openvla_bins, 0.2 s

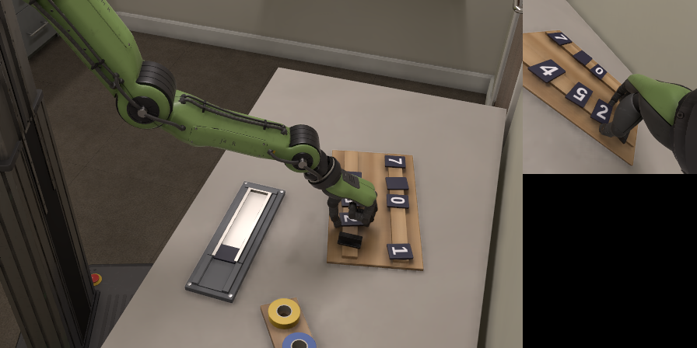R 181 94 1298, 3 78 63, 100 -3 -1, 26, tips 15 18 124, 15 74 125, 6 44 67, -10 40 59. Base. Camera 946, -1 -76 -65

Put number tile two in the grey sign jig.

127 120 121 128 128 128 30 128 128 128 128 128 128 128 128 126 128 129 127 128 128 128
